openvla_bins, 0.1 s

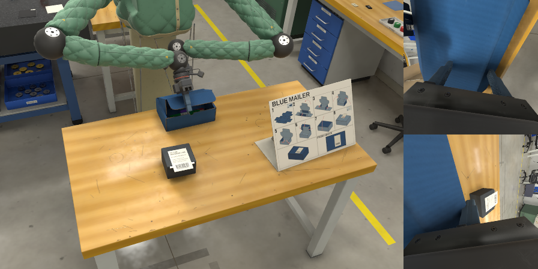R -54 -110 1609, 23 97 5, 31 -2 -95, 0. L -67 -207 1791, 24 97 2, -29 5 96, 81. Base. Camera 1177, 4 -73 -68

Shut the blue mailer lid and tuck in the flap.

127 131 135 140 126 132 0 128 128 128 128 128 128 186 128 128 128
